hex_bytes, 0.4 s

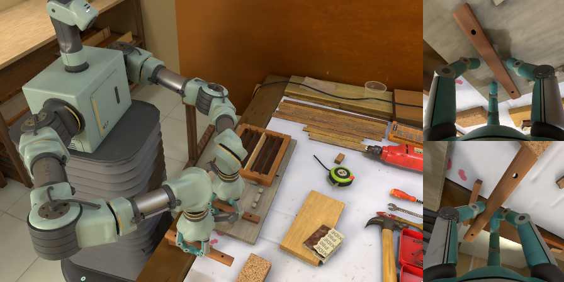R -41 825 534, 1 100 1, -41 1 -91, 14, tips 0 -25 146, 2 8 145, -9 8 144. L 44 876 704, 0 100 1, 41 -1 91, 52, tips 0 34 147, 29 -17 147, -29 -17 146. Base. Camera 911, 0 65 76, 100 1 0

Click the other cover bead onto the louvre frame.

800800800800800800FF08008008008008008008008008007FF7FA830800800800A628007DF8007EC80F805800800800800800800
